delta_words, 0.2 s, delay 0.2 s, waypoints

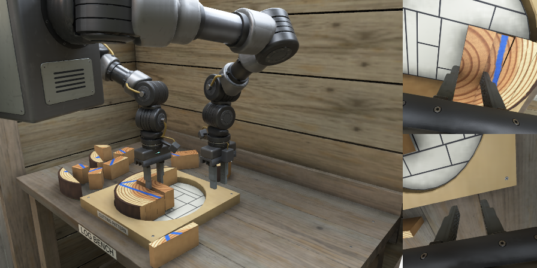R 46 447 974, 0 100 0, 69 0 73, 37. L -156 468 1024, 0 100 0, -69 -1 -73, 36. Base. Camera 556, 0 29 96, 100 1 0

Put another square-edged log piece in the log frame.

R left 1 cw 1 L left 2 down 4 tipright 1 open 5 B499500500
